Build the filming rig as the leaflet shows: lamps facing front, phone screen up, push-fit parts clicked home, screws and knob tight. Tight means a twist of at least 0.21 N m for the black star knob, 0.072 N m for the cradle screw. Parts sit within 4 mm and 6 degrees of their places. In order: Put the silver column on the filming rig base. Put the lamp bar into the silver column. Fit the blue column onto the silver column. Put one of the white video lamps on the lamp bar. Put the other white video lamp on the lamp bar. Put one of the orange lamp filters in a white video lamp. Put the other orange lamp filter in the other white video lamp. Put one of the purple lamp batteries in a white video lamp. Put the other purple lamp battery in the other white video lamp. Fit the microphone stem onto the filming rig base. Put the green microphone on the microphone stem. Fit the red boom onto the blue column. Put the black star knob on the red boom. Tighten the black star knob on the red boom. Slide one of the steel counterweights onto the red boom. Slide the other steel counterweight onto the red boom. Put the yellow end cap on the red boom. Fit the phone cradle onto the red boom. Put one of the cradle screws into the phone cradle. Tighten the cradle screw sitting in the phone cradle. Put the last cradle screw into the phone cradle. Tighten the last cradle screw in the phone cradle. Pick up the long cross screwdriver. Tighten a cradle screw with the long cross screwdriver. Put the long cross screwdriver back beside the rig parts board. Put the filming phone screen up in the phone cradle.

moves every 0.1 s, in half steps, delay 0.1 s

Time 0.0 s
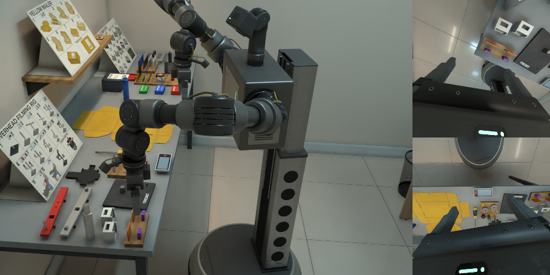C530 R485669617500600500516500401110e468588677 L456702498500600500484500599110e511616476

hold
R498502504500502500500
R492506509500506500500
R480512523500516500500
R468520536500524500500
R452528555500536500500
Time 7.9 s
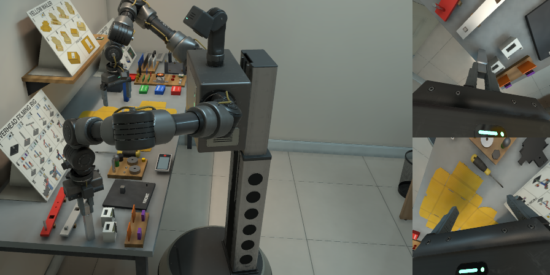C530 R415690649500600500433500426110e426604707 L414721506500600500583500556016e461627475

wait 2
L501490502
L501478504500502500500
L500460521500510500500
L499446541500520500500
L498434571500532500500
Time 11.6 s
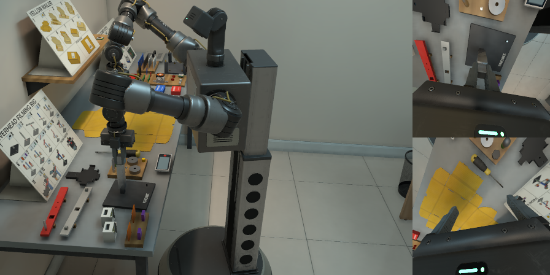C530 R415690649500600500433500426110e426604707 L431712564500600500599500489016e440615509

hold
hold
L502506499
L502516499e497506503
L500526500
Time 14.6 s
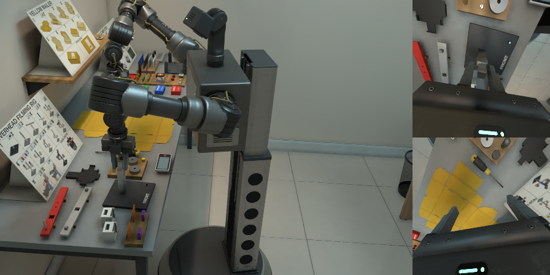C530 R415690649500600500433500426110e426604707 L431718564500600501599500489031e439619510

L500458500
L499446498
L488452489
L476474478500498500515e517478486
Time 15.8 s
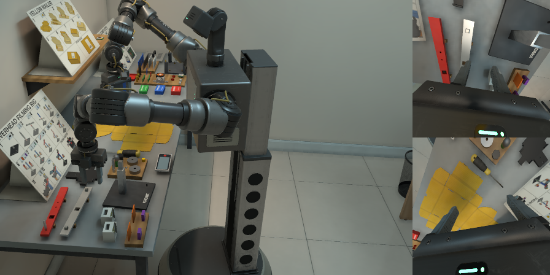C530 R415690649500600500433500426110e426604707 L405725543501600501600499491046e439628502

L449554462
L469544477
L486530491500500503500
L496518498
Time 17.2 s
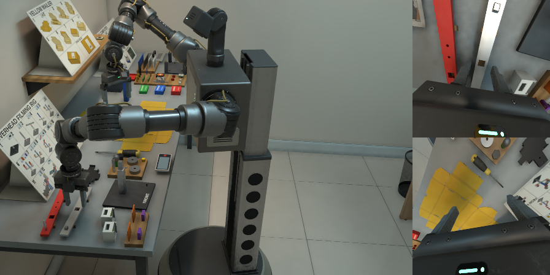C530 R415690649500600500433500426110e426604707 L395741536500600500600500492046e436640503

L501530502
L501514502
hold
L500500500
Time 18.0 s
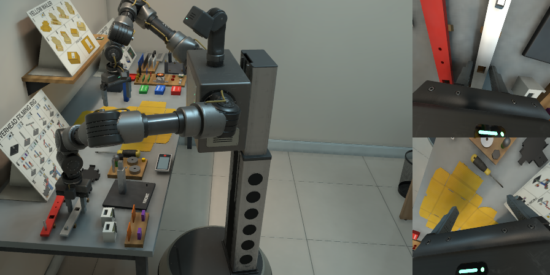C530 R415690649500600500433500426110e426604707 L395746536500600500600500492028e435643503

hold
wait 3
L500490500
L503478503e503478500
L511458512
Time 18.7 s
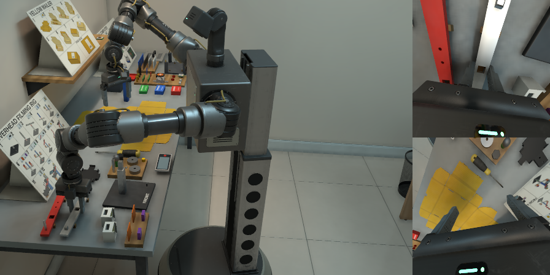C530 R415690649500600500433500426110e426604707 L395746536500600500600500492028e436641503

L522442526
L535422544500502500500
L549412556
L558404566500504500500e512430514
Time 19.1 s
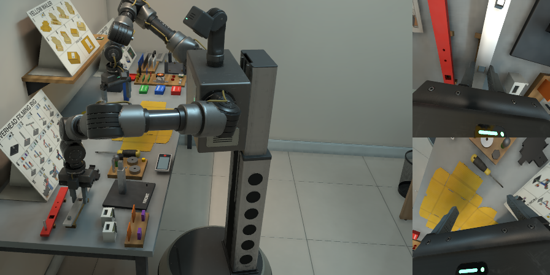C530 R415690649501600500433501426110e426604707 L400734542499600500600501492028e437632503

L563402572e513426521
L564404574500504497500e512426529
L564412574
L561426567
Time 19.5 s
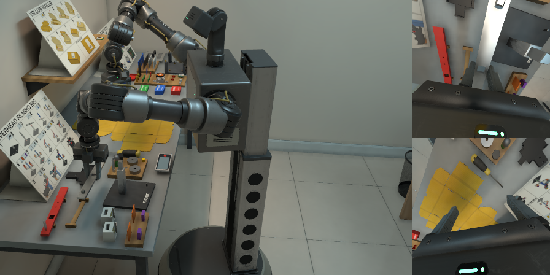C530 R415690649501600500433501426110e426604707 L412716555500600500599500490028e440618508

L553444558500502500500
L541466541
L528484529502502499500
L514500517
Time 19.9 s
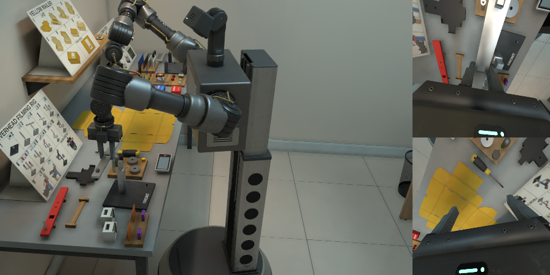C530 R415690649500600500433500426110e426604707 L421706565499600500599501489028e441612512

L507508508
hold
L500502500
hold
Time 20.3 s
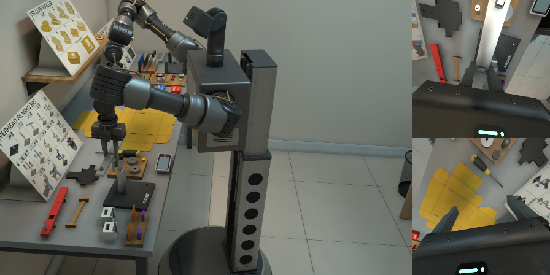C530 R415690649500600500433500426110e426604707 L423707567500600501599500488028e440613513

hold
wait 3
L510500496
L520504493
L535506488
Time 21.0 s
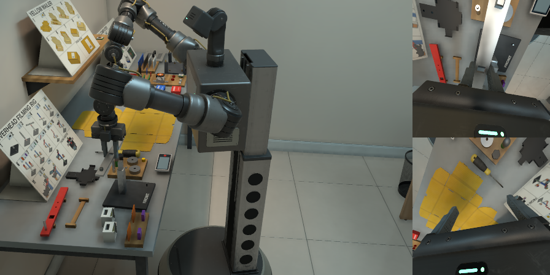C530 R415690649500600500433500426110e426604707 L423707567500600500599500488028e440613512

L544508486
L536510487
L525512492499502498500e502500499
L510512496
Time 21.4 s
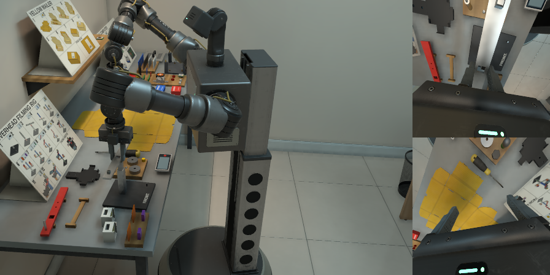C530 R415690649500600500433500426110e426604707 L430709564500600501599500488028e441614509

L503512500
L500510500
hold
L502504499
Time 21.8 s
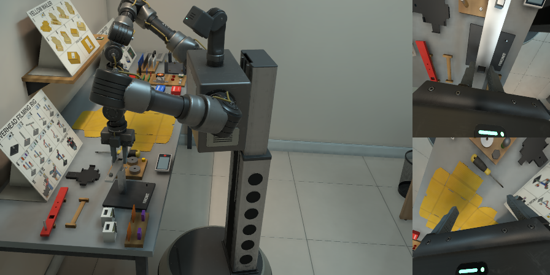C530 R415690649500600500433500426110e426604707 L431711564500600500599500487028e440615510

hold
hold
hold
hold
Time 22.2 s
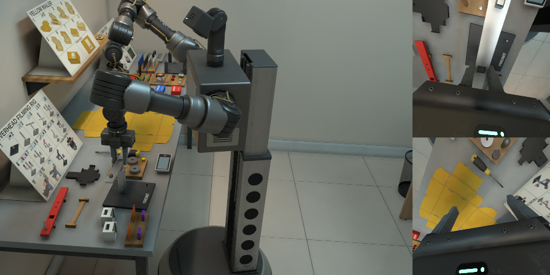C530 R415690649500600500433500426110e426604707 L431712564500600500599500487028e440615510

L500508500
L500518500
L500528500
L500530500
L500526500
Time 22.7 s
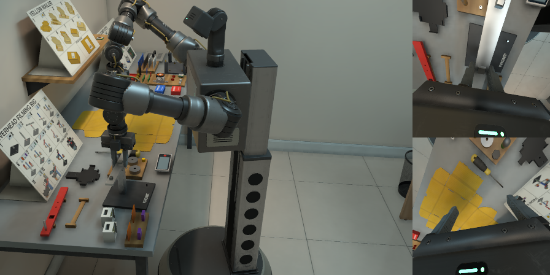C530 R415690649500600500433500426110e426604707 L431716564501600500599499487028e439619510

L500518500
L500508500
hold
hold
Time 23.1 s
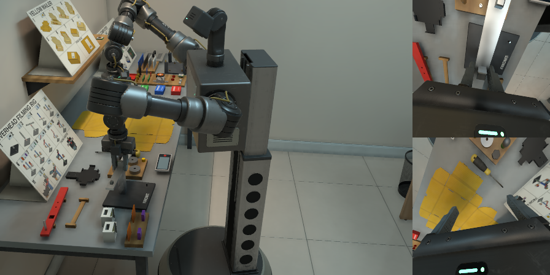C530 R415690649500600500433500426110e426604707 L431719564500600500599500487028e438621510

hold
L500500500500500500515
hold
hold
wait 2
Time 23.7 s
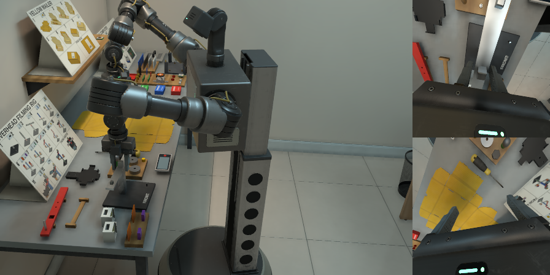C530 R415690649500600500433500426110e426604707 L431719564500600500599500487043e438621510

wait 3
L500490500
L500480500
L502462499500498500500
L502452493500496500500
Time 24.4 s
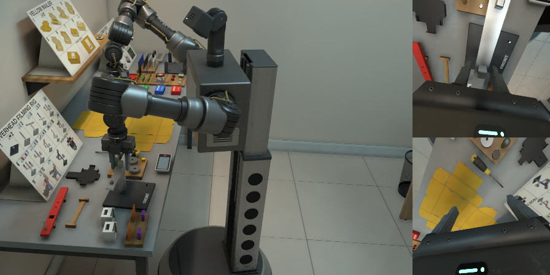C530 R415690649500600500433500426110e426604707 L431717564500600500599500487043e439618510

L499458474500488500500
L499476453500478500500e530480458
L497496426500466500500
L495506403500458500500
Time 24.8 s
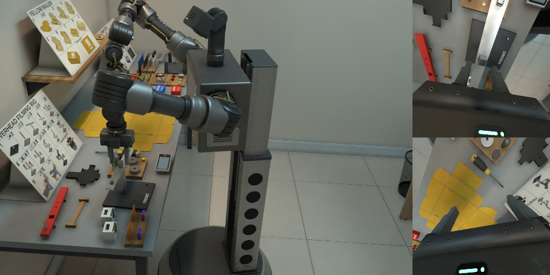C530 R415690649500600500433500426110e426604707 L431710558500600500600500497043e444614502

L495514385500454500500
L498520372500454500500
L501526370500464500500e569528406
L502532371500472500500
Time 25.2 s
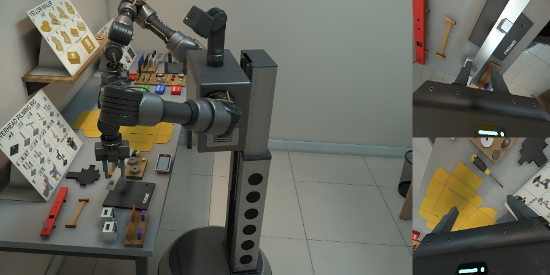C530 R415690649500600500433500426110e426604707 L430713536500600500596500527043e456620482

L505536374498474501500
L505538374498472501500
L506540373497464500500
L505540374499458498500e566538445
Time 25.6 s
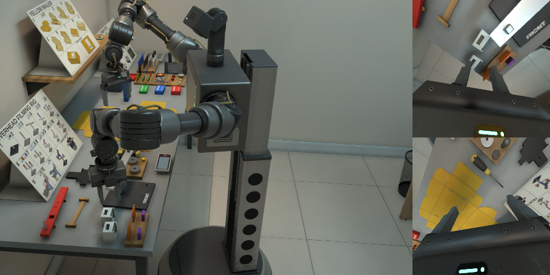C530 R415690649500600500433500426110e426604707 L431720511500600501590500544043e470628468

L505540381500456500500e560534456
L505536393498458501500e555528463
L503528412498462501500
L502522432498470501500
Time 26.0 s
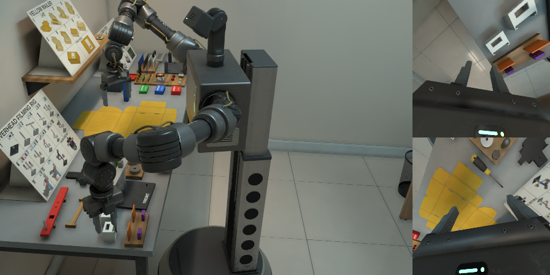C530 R415690649500600500433500426110e426604707 L432727489500600501573500568043e481634460

L502514456498480501500
L502508472498486501500
L501504486
L499502490500496500500
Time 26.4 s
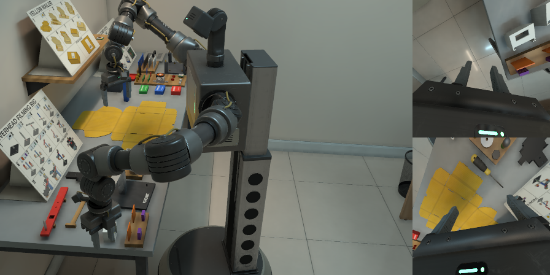C530 R415690649500600500433500426110e426604707 L432730480499600500563500577043e484636458

hold
hold
hold
hold
R500494500e500494500 L501494502e497490503
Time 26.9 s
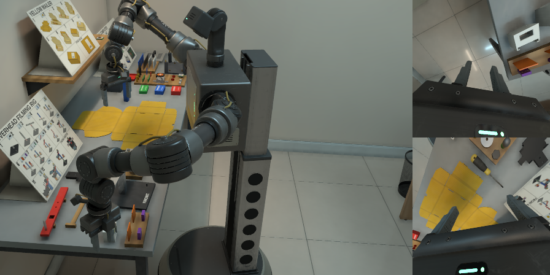C530 R415690649500600500433500426110e426604707 L432730479500600500563500578043e484636458

R500482500e500482500 L500482500e497480503
R500470500e500468500 L500468500e497468503
R501458502e500458500 L500458500e498460501
R501448502e501452502 L501448502e500452500
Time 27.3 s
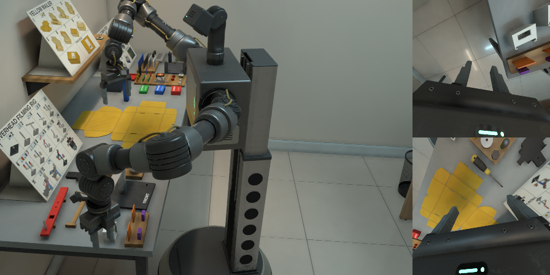C530 R415686649500600500433500426110e426599707 L432726479500600500563500578043e484631458

R500440500e504446502 L500440500e500448500
R500446500e503450500 L500446500e500450500
R500452500e502452499 L500452500e498454501
R500454500e500454500 L500454500e498454501
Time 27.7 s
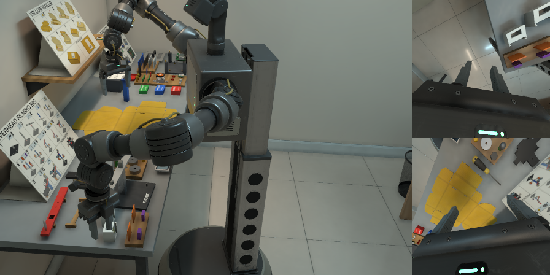C530 R415676649500600500433500426110e427589707 L432716479500600500563500578043e484621458

R500452500e500454500 L500452500e498454501
R500454500e500456500 L500456500e498456501
R500458500e500458500 L501458502e497458500
R500458500e500456500 L501456502e498458501
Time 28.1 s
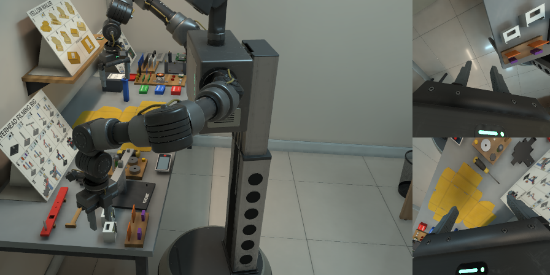C530 R415667649500600500433500426110e427580707 L432707479500600500563500578043e484612458

R500456500e500456500 L500454500e498456501
R500456500e500456500 L500456500e498456501
R501458502e500458500 L500458500e497458500
R501456502e500456500 L500458500e498458501
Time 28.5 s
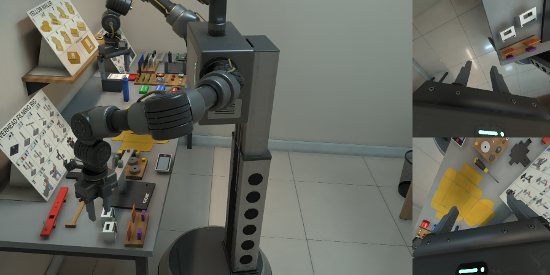C530 R415658649500600500433500426110e427572707 L432698479500600500563500578043e484604458

R500456500e500456500 L500456500e498456501
R500456500e500456500 L500456500e498456501
R500460500e497458500 L501458502e498458501
R500462500e496458498 L500462500e497458500
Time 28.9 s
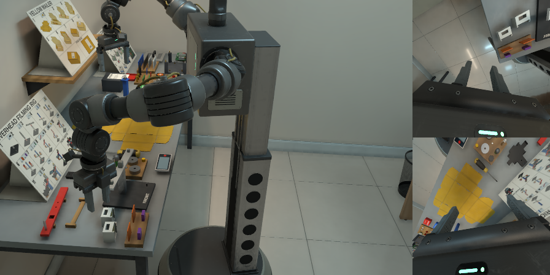C530 R415650649500600500433500426110e427563707 L432690479500600500563500578043e484595458

R500470500e494464500 L500470500e496464501
R500484500 L502484499
hold
hold
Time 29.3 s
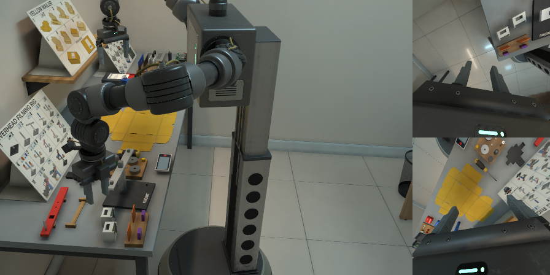C530 R415645649500600500432500426110e426559707 L432685479499600500563500578043e484591458

hold
hold
R499504508500504500460
R499512520499512498460
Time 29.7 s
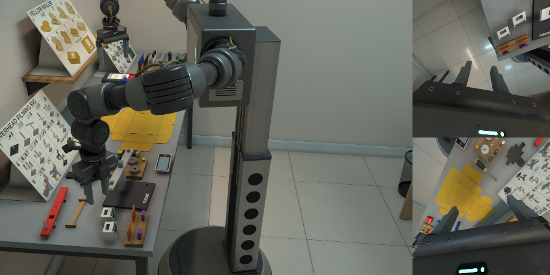C530 R415645649500600500432500427108e426559707 L432685479499600500563500578043e484591458

R496526535497522497460
R493540553497532497463
R488556574495544497500
R487568591495556497500
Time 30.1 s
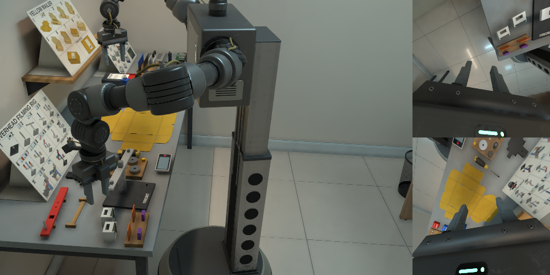C530 R413652658502600498419501441056e427566717 L432685479499600500563500578043e484591458

R484578604492566497500e534576603
R484580607492568497500e545574601
R483582608492570499500e554578599
R483582608492570499500e563580594
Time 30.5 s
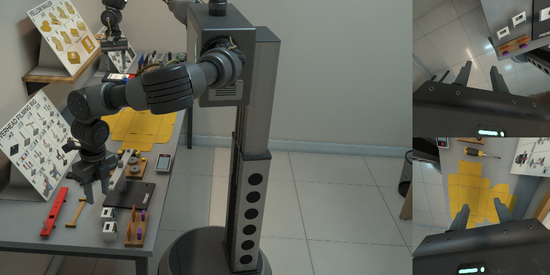C530 R410668678502600491402501482056e435581736 L432685479499600500563500578043e484591458

R481582609491572502500e570578587
R481582609491572502500e574572576 L500500500
R481580609491572502500e575574565
R480578611491574505500e579572561
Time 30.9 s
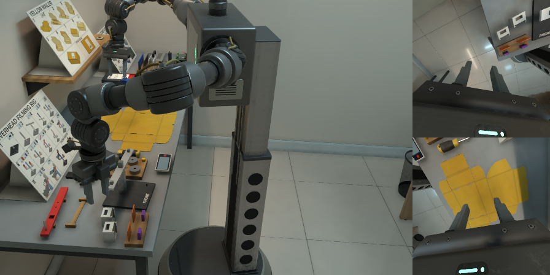C530 R407684699496599485405501530056e448596752 L432685479499600500563500578043e484591458

R481572615492576507500
R484564622492580507500
R487556628494580508500
R491542630494580511500
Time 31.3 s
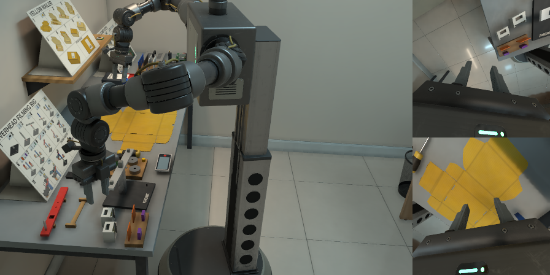C530 R404697723485598485433501574056e464606760 L432685479500600500563500578043e484590458

R495530637496580511500
R500520640496580511500
R504512642498580513500
R507508637499576511500
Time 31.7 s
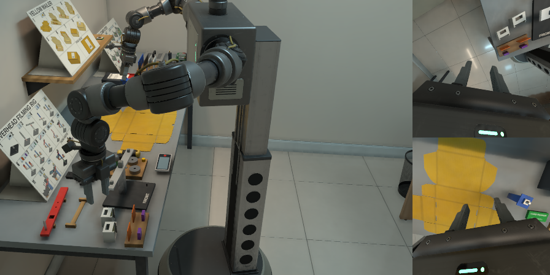C530 R404702750473596494480500598056e478609765 L432685479499600500563500578043e484590458

R507506624501568510500e542512509
R504506602502556509500e525510505
R499512572501540507500e508508501
R494516548501526504500
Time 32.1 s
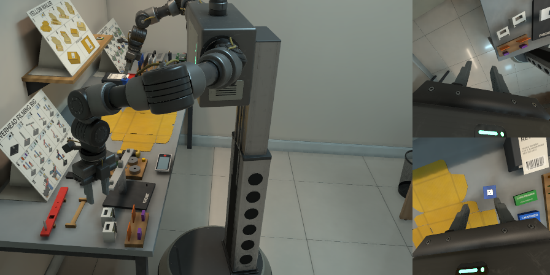C530 R406704770467594506519500598056e484611766 L432685479499600500563500578043e484591458

R493516522
R495512507
R497506500
hold
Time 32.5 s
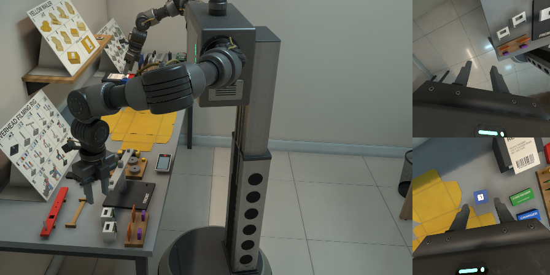C530 R404707773467594508524500597056e482611766 L432685479499600500563500578043e484591458

hold
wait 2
R497508500500502500500
R494518500
R487538501
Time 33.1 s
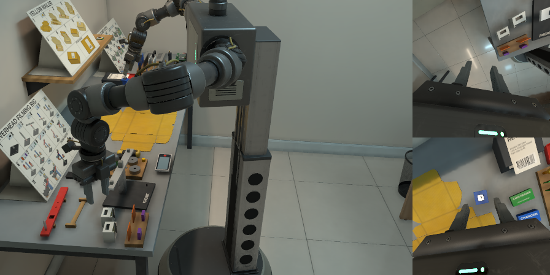C530 R404708773467594508524500597056e480611765 L432685479499600500563500578043e484591458

R481552503
R478560506
R480556504
R485542505
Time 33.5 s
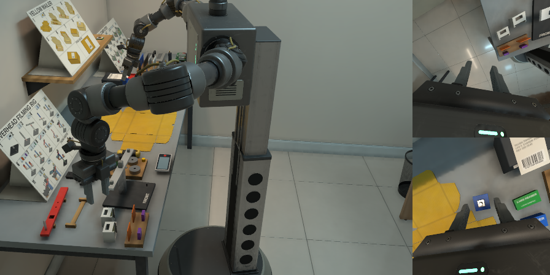C530 R400718774467594508525500597056e470613763 L432685479499600500563500578043e484591458

R491526502
R498512501
R499504498
hold
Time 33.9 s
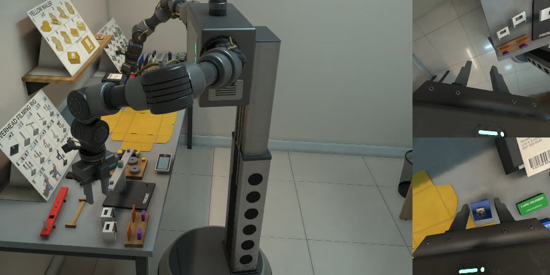C530 R399722775467594508525500597056e467614761 L432685479499600500563500578043e484591458

R500500500500500500460
R500500500500500500460
R500500500500500500460
R500500500500500500460
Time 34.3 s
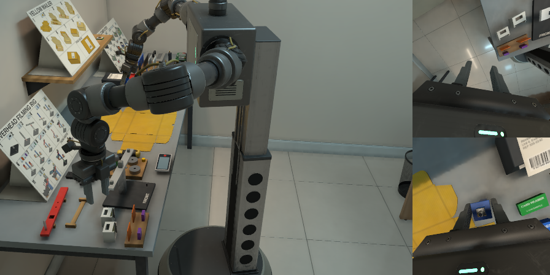C530 R399723774467594508525500597036e467614761 L432685479499600500563500578043e484591458

R500500500500500500490
R500500500500500500490
R500500500500500500490
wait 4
R503490497
R505480493500496500500
R507468475500488500500
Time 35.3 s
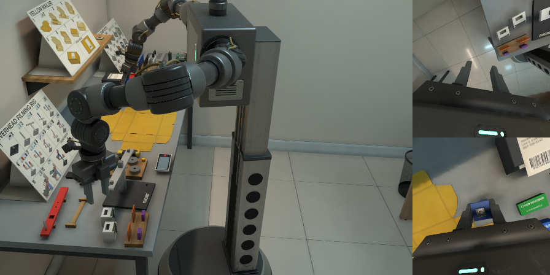C530 R399722774467594508524500597036e468613762 L432685479500600500563500578043e484591458

R509464450500476500500
R511460419500460500500
R510460393500446500500
R510458372500436500500
